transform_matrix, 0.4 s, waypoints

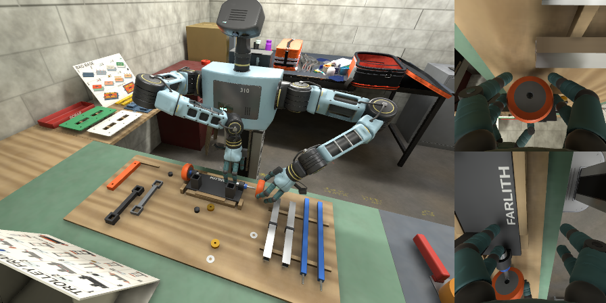R 274 53 59, 5 7 -100, -100 1 -5, 85, tips 19 -50 131, 19 50 131, -19 50 131, -19 -50 131. L 325 191 53, 0 -58 -81, 100 -1 0, 49, tips 18 33 131, 19 -33 131, -19 -40 131, -19 40 131. Base. Camera 927 222 652, -78 -24 -58, -31 95 3
right matrix: -0.003 -0.999 0.048 0.274 -0.997 0.007 0.075 0.053 -0.075 -0.048 -0.996 0.059; gripper: 0.085; thumb: 0.019 -0.050 0.131; index: 0.019 0.050 0.131; middle: -0.019 0.050 0.131; ring: -0.019 -0.050 0.131
left matrix: 0.007 1.000 -0.004 0.325 0.815 -0.008 -0.580 0.191 -0.580 0.001 -0.815 0.053; gripper: 0.049; thumb: 0.018 0.033 0.131; index: 0.019 -0.033 0.131; middle: -0.019 -0.040 0.131; ring: -0.019 0.040 0.131
base: 0.000 0.000 0.000

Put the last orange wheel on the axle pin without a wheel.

right matrix: 0.001 -0.999 0.048 0.274 -0.997 0.003 0.075 0.054 -0.075 -0.048 -0.996 0.059; thumb: 0.019 -0.051 0.131; index: 0.019 0.051 0.131; ring: -0.019 -0.051 0.131
left matrix: -0.001 1.000 -0.002 0.325 0.819 0.000 -0.574 0.191 -0.574 -0.002 -0.819 0.047; index: 0.019 -0.033 0.132; middle: -0.019 0.006 0.116; ring: -0.019 -0.006 0.116
